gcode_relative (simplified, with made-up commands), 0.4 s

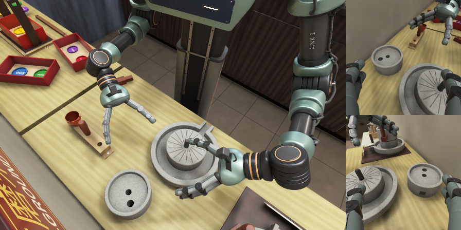R 363 -60 950, 50 75 -44, 84 -55 1, 126, tips 0 -76 146, 12 74 147, -12 74 146. L 407 151 979, 18 -84 -52, -98 -21 0, 126, tips 0 75 145, 12 -74 146, -12 -74 146. Base. Camera 616 182 1491, -54 -22 -81, -42 91 4

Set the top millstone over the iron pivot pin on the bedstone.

T1 G91 G1 X62.5 Y13.5 Z-31.6 A-3.1 B2.3 C10.5 S126.1
T2 G91 G1 X49.4 Y-48.2 Z-8.7 A1.6 B0.3 C-7.6 S126.1
